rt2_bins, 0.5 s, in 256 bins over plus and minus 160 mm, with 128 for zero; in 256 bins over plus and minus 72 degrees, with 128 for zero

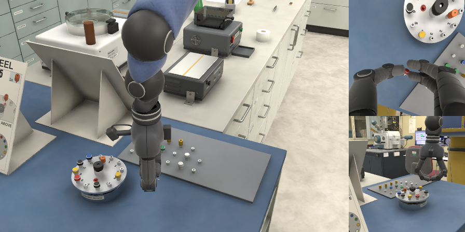R 744 91 74, 1 -4 -100, 35 -93 4, 4, tips 0 -16 158, 15 9 159, -15 13 160. Base. Camera 490 667 659, 27 -79 -55, -95 -32 0

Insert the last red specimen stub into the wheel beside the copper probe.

0 136 126 141 128 128 66 250 128 128 128 128 128 128 128 128 128 128 128 128
